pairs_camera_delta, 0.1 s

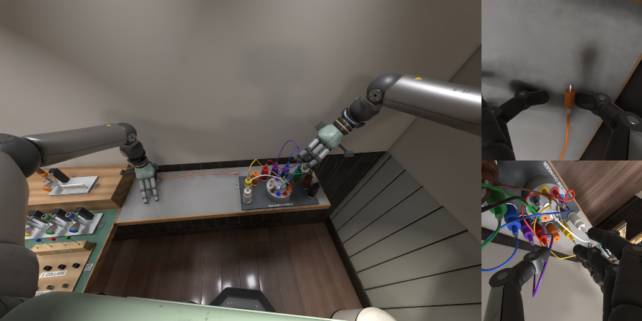R 233 -10 610, -60 63 49, -39 31 -87, 30, tips 0 -25 145, 23 41 147, 0 23 147, -23 41 147. L -422 114 806, 0 69 73, -24 -70 67, 30, tips 0 25 129, 23 -103 129, 0 -23 130, -23 -103 129. Base. Camera 1512, 0 -69 -72

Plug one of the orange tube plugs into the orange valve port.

R: position x=+0 y=-13 z=-23 rotation rx=+3.4 ry=+5.3 rz=+1.9 thumb thumb_x=+0 thumb_y=+0 thumb_z=-1 index index_x=+0 index_y=+0 index_z=+0 middle middle_x=+0 middle_y=+0 middle_z=-1 ring ring_x=+0 ring_y=+0 ring_z=+0 | L: position x=+1 y=+1 z=+1 rotation rx=-0.1 ry=+0.0 rz=+0.0 grip=-6 thumb thumb_x=+0 thumb_y=-3 thumb_z=+0 index index_x=+0 index_y=+0 index_z=+0 middle middle_x=+0 middle_y=+4 middle_z=+0 ring ring_x=+0 ring_y=+0 ring_z=+0 | base forward=+0 left=+0 turn_left=+0.0
